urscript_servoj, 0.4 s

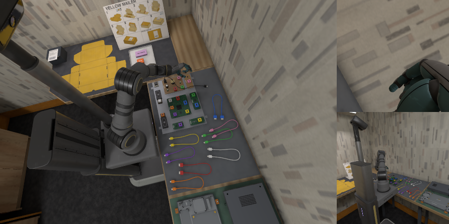R joints -43 34 19 109 74 -68 -59, 456 322 136, 58 -23 -78, 81 17 56, 24, tips 12 13 104, 12 65 105, 5 36 62. Torso joints 530. Base. Camera 307 -238 903, -2 41 -91, 97 -22 -12
servoj([-0.7444, 0.6006, 0.3281, 1.8973, 1.2868, -1.1940, -1.0270])
rq_move(178)
set_thumb([0.012, 0.013, 0.104])
set_index([0.012, 0.065, 0.105])
set_middle([0.005, 0.036, 0.062])
set_torso([0.530])
set_base([0.000, 0.000, 0.0000])

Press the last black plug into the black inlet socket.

servoj([-0.6276, 0.5357, 0.2538, 1.9516, 1.0382, -0.8836, -1.2262])
set_thumb([0.012, 0.014, 0.104])
